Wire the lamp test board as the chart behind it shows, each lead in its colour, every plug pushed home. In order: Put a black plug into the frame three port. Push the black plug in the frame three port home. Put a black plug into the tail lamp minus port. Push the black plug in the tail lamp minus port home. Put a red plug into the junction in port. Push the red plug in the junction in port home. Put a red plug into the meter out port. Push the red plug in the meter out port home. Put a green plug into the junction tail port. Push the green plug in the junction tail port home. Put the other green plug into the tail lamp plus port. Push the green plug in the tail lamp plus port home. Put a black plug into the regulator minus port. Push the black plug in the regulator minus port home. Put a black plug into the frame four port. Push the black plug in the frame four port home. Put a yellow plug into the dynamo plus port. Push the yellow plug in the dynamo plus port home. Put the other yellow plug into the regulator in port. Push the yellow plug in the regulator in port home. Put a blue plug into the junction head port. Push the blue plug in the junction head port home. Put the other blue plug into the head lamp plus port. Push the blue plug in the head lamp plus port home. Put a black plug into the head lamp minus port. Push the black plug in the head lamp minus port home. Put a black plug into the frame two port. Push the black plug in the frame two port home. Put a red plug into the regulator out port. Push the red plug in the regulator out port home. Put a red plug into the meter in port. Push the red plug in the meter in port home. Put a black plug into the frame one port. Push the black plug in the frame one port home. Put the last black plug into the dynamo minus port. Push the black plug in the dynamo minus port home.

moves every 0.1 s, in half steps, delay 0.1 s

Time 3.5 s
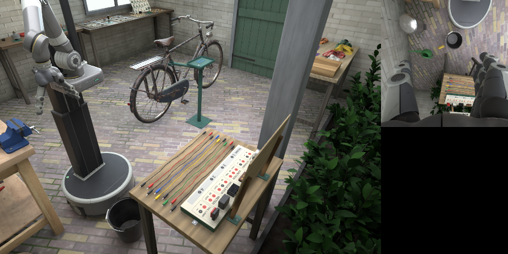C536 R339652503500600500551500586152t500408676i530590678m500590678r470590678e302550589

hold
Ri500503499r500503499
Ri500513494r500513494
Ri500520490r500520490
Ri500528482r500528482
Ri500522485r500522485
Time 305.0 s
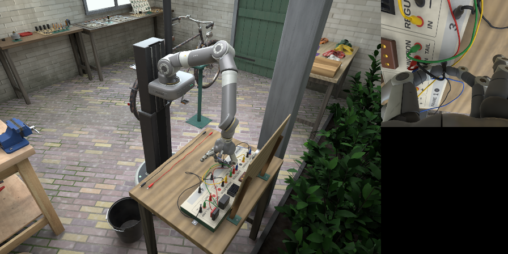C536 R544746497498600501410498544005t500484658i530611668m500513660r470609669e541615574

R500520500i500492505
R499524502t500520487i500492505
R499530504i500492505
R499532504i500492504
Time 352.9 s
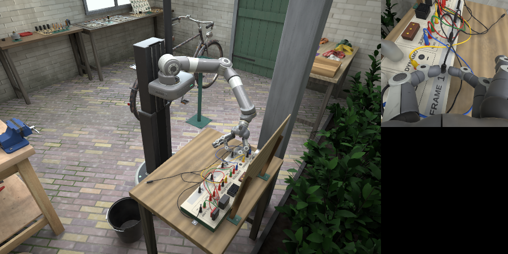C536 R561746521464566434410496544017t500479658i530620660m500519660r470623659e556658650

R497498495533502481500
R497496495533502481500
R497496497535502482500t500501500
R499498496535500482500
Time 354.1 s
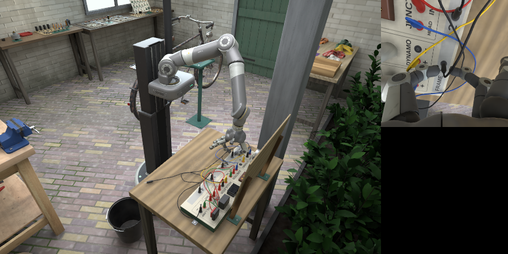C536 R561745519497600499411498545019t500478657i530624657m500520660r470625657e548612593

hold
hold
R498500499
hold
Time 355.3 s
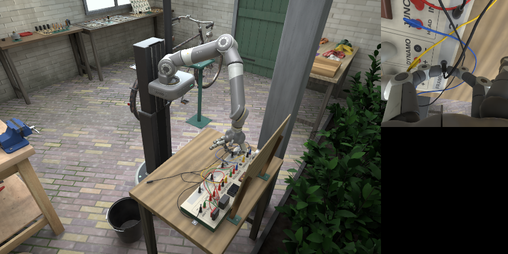C536 R561745519499600500411499545008t500482658i530624657m500514661r470625657e548611592

Rt500516489i500493506m500474480r500492506
Rt500518488i500492506m500472479r500492507
Rt500519489i500492506m500471480r500492506
R500502500i500492506r500492506
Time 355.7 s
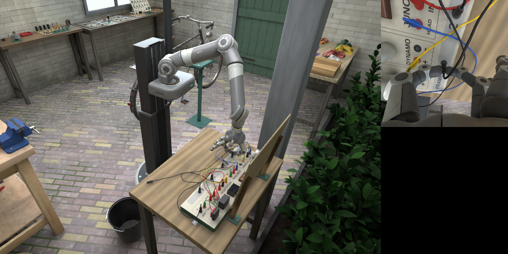C536 R561746519498600500411498545005t500483657i530617663m500512659r470618663e548611592

R500506500i500492505r500491506
R500514500i500492505m500470479r500497502
R499520502i500492505
R499524502502500501500t500519488i500492505m500469478
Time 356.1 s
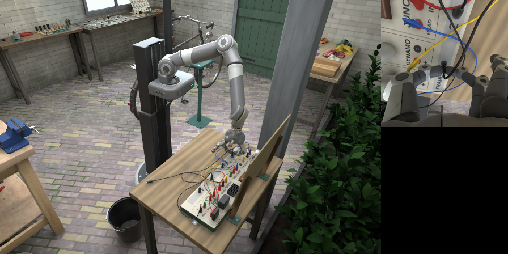C536 R561746519499600500411499545005t500484656i530607670m500513659r470604673e548612592

R499528504i500492505
R499530504i500491504r500503498
hold
R499522504
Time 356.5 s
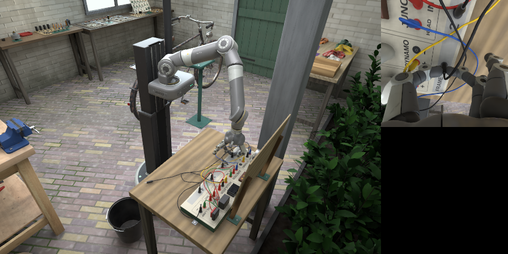C536 R561748519499600501411499545006t500484656i530596675m500513659r470604673e548613591

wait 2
R499518504500500500500t500517491i500502499m500472482r500505496
R499514502t500508496i500514493m500484491
R499506502t500498500i500519489m500501499r500514490
R501498503t500494502i500525484m500507501r500522483
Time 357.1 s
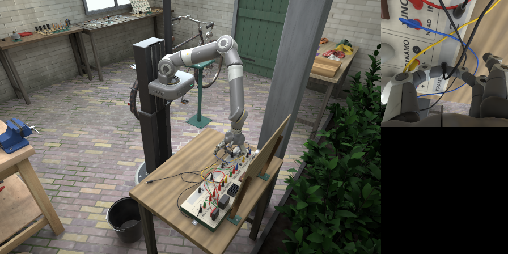C536 R561748519499600500411499545006t500484656i530602672m500513659r470604673e548612591

R506478514t500493502i500518487m500508502r500520484
R512456527t500493502i500512491m500508502r500511491
R511434525t500497501m500503501r500505496
R503422511499504504500
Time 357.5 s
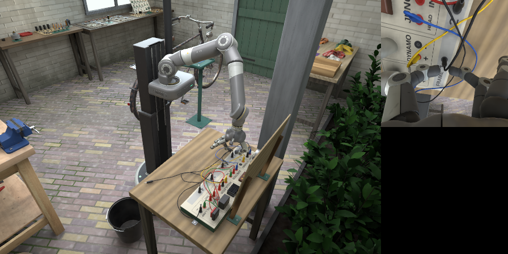C536 R562743522499600501411499545019t500478658i530623658m500520660r470622660e547609595

R475416492498510508500t500501500m500499500
R442422477494512511500t500500499
R411454465494516513500t500499500
R389490453493518515500t500499500
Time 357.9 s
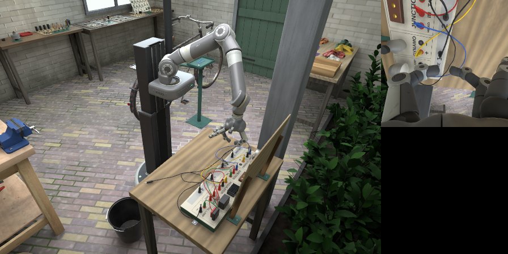C536 R554724520494600497414496552020t500477657i530625656m500521660r470625657e543598601

R382508449493518517500
R382510449493518517500m500501500
R381510451493518515500
R379508450491518516500
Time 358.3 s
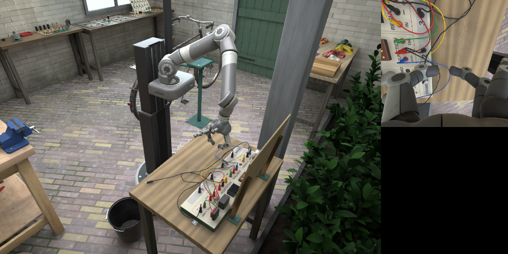C536 R532725511484598494422491562021t500477658i530625657m500521660r470625657e543601596

R381510451491518516500
R383510452491518516500
R383510452491518514500e496530448
R382508449491518514500e491534443
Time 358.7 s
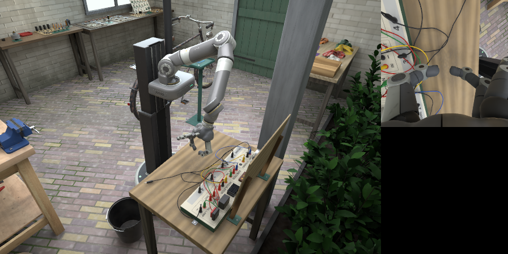C536 R502727498470595491434486574021t500477658i530625657m500521660r470625657e543609583

R382508449491518516500e492542441
R383510452491518516500
R383510452491518516500
R385512452491516514500
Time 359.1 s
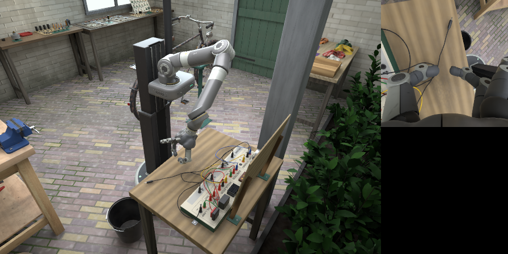C536 R475729487459591490447485583021t500477658i530625657m500521660r470625657e540618569

R397526456491516514500
R411542463491516514500
R435558473492512510500
R452568478493508508500
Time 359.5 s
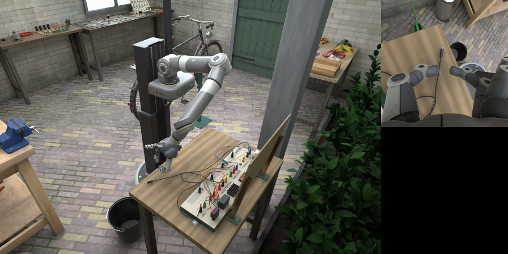C536 R453736478449585491459485590021t500477658i530625657m500521660r470625657e536633557

R465568484495508509500
R476560490496508507500
R487538494
R494516498
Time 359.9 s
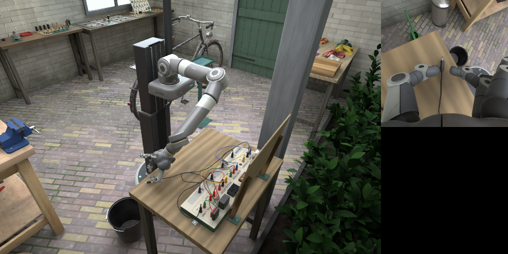C536 R446750475444582492466485593021t500477658i530625657m500521660r470625657e534647552

R498504499
hold
hold
hold
